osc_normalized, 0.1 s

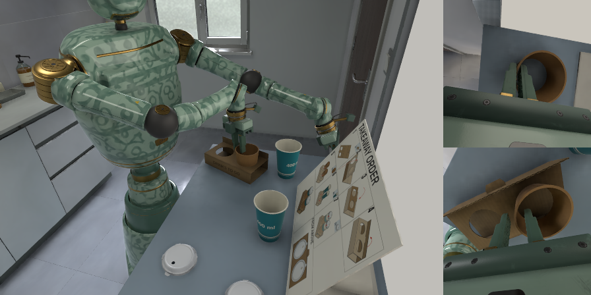R 385 161 86, 8 -1 -100, 97 -23 8, 25. L 696 359 39, 51 5 -86, 25 -97 9, 5. Base. Camera 880 -555 628, -53 66 -53, 80 60 -5

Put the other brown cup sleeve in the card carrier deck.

[-0.002, 0.000, 0.014, 0.000, 0.000, 0.000, 0.54, -0.002, 0.001, 0.013, 0.000, 0.000, 0.000, 0.90, 0.000, 0.000, 0.000]
